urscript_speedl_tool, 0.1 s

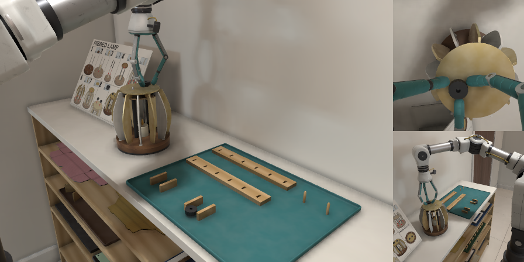R -158 275 1043, 0 100 0, -99 0 -11, 29, tips 0 -21 199, 18 9 199, -18 11 199. Base. Camera 478, 0 39 92, 100 1 0

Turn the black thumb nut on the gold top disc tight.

speedl(in_tool([0.000, 0.000, 0.000, 0.00, 0.00, 0.00]), a=5)
rq_move(209)
set_thumb([0.000, -0.010, 0.000])
set_index([0.000, 0.000, 0.000])
set_middle([0.000, 0.000, 0.000])
set_base([0.000, 0.000, 0.00])
